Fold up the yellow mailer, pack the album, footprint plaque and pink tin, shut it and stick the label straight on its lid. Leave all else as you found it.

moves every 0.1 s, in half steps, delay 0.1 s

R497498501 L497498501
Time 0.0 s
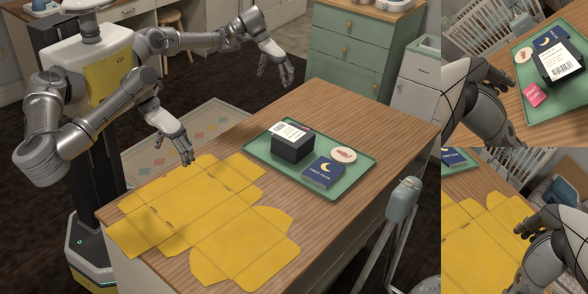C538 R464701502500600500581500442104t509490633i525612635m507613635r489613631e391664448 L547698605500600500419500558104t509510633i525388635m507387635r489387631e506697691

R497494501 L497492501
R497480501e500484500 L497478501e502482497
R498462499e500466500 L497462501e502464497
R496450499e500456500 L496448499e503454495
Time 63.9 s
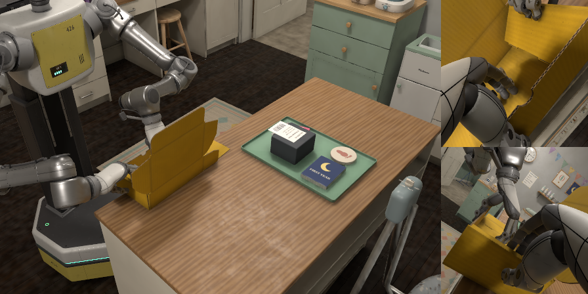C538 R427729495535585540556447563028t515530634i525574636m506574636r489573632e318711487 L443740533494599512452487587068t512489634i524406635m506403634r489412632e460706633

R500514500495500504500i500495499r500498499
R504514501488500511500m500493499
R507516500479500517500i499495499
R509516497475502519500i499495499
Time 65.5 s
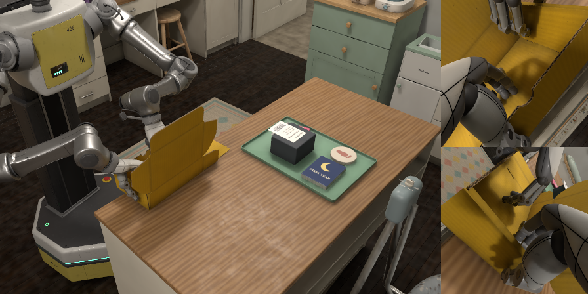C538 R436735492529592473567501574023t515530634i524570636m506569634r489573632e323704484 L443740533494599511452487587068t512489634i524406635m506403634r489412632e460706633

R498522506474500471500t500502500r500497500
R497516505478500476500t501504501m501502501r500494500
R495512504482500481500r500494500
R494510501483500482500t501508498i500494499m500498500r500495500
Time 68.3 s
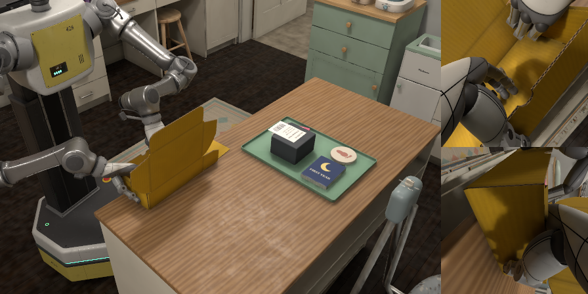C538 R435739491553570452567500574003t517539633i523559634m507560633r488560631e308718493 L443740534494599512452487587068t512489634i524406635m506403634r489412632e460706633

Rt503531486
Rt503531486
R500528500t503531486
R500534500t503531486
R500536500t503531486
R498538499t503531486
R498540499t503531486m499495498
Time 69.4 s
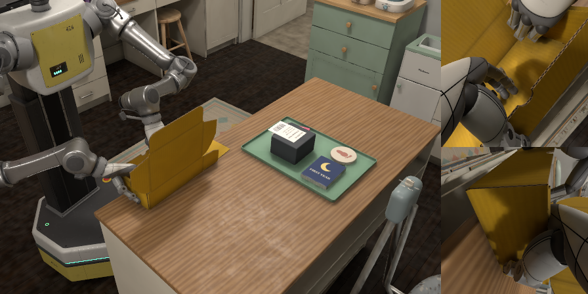C538 R435740492553570452567500574003t517539633i523558634m506559633r488559631e309718493 L443740534494599512452487587068t512489634i524406635m506403634r489412632e460706633

Rt504531486
Rt504531486
Rt504531486
Rt504531486
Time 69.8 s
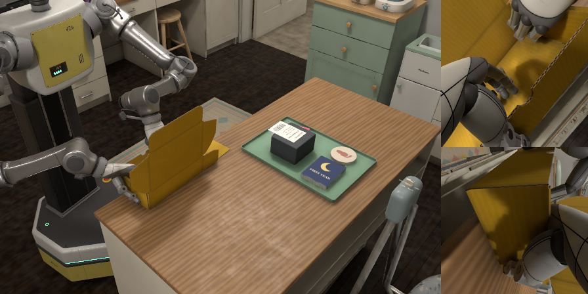C538 R435740492553570452567500574003t517539633i523558634m506559633r488559631e309718493 L443740534494599512452487587068t512489634i524406635m506403634r489412632e460706633

Rt504531486
Rt504531486
R499532497t502519493i500492497m500497499r500498499
R501518498t500503499i500499500m500499500r500499500
R502500497t500499500i500501500m500501500r500501500
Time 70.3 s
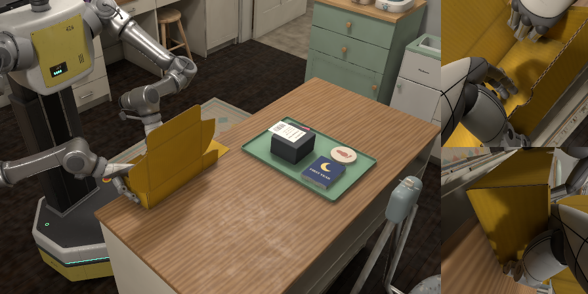C538 R435740492553570452567500574004t517538634i523558634m506559633r488559631e309718493 L443740534494599512452487587068t512489634i524406635m506403634r489412632e460706633

R505484496
R504474498502500504500i500501500m500501500r500502500 L495528511t500499500i501500501m501503501
R500482507509500511500t500500499m500501500 L494518513t499503500i501497501m501499501r500495500
R498492513516502520500t500497500i499504500m500504500r500504500 L491508513t499508500i501493501m501495501r500488500
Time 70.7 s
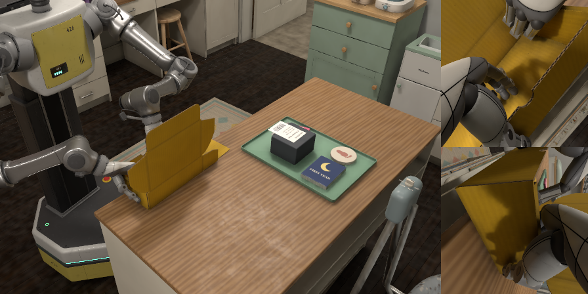C538 R436737491551572453567501574008t516536634i523560634m506561634r488561631e310716491 L443740533494599512452487587068t512490634i524407635m506404634r489412632e460706633

R499498516519502522500t499493500i500509501m500509501r500510500 L491498513t498510500i501492501m500494501r500486500
R499500516521502523500t498490500i501513501m500513501r500510500 L492476509i501493500m500495501
R496500517521502523500t498488499i502514501m500513501r500511500 L495438504i501495500
R497498515521502523500t498488500i502513501m500513501r500512500 L499410509503504502500i500498500
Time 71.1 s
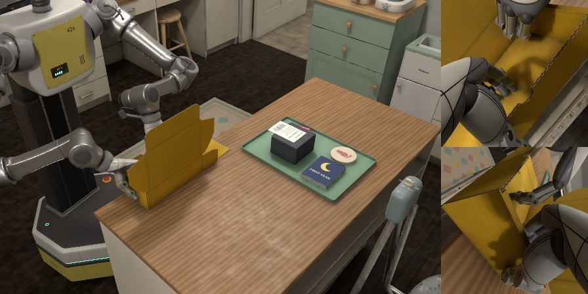C538 R435737494537586464568502573029t515526634i523571635m506572634r488571631e317709486 L442736535492598516453482586086t510500634i525397636m506397635r488397632e461703631

R497500515519502522500t498491500i501513500m500512501r500513500 L502408523499514502500i500501500m500501500
R500500514519502522500t499492500i500512500m500511500r500514500 L507426540496526502500
R502500516521502523500t499492500i500511500m500511500r500513500 L513454559494540501500i500501500
R500500514519502525500t498490500i500511500m500511500r500512500 L516480573492550502500t500498500i500501500m500502500r500502500e535486593
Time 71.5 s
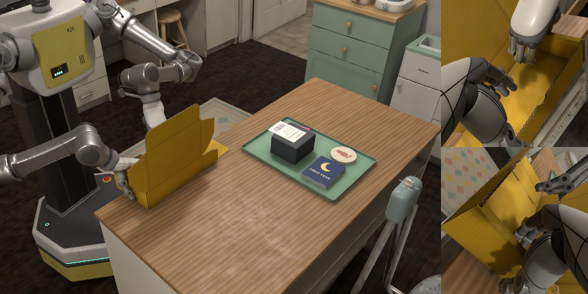C538 R434738497523594475568502573055t513515634i525586635m506586635r488585631e322705484 L442720539493599515462483591087t510500634i525398636m506397636r488397632e465696633

R499502516518502524500t498489500i500511500m500511500r500511500 L518494582492554502500t501496500i500504500m500505500r500504500e528492605
R499502516519502522500t498489500i500511500m500511500r500510500 L517498583491554503500
R500500514519502522500t498489500i500510500m500511500r500510500 L516500580491554503500t501496500i500504500m500505500r500504500
R499504512517500518500t498490500i500507500m500511500r500510500 L518502582490554501500t500498500i500501500m500501500r500504500
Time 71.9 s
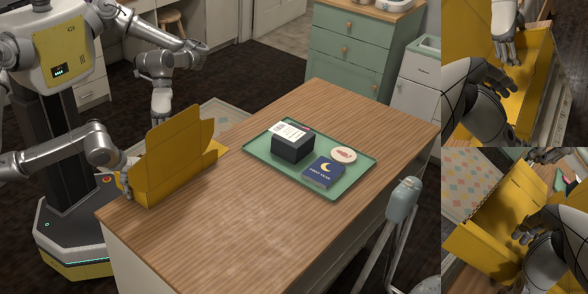C538 R433739501503600491569504572086t510500634i525603636m506602635r488602631e332701483 L446717557498599510504490599079t511496634i525401636m506402636r489401632e472694660

R498510506509500511500t499492499i500508499m500509500r500509500 L518502582490554501500t500487500i499507500m500504499
R498516503 L518506582491552503500t500499500i500502500m500501500r500501500
R499520502 L519514580491552503500t500493500i500504500m500503500
R499522502t500499500 L520530571492550502500t499505500i500498500m500499501
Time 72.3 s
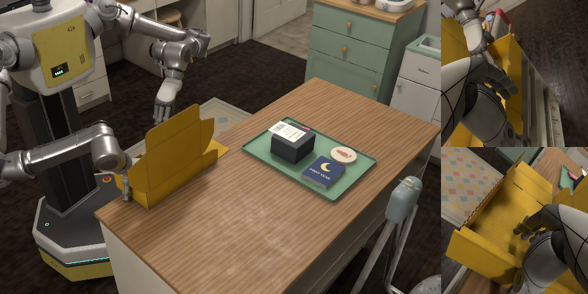C538 R433740502496600497569505572104t509490633i525612635m506612635r488612632e334701484 L450718571500600504538497593067t512489634i525406636m506405635r489404632e472691675

R499526502 L521556555494538501500m500499500
R497530501 L526578534496526502500m500499500
Rm500502501 L530590513
Rm500502502 L538580494
